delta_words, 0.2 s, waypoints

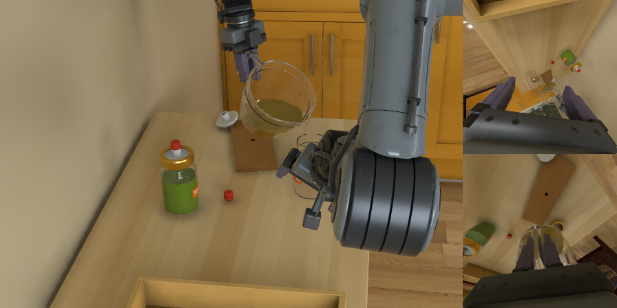R 3 779 1627, 11 98 -13, 77 0 64, 19. L 95 735 1091, -19 71 68, -81 -50 30, 94. Base. Camera 1003, -3 52 85, 100 5 0

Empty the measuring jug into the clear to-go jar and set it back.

R right 7 up 15 near 8 tipaway 3 tipleft 2 close 19 L right 0 B500500500
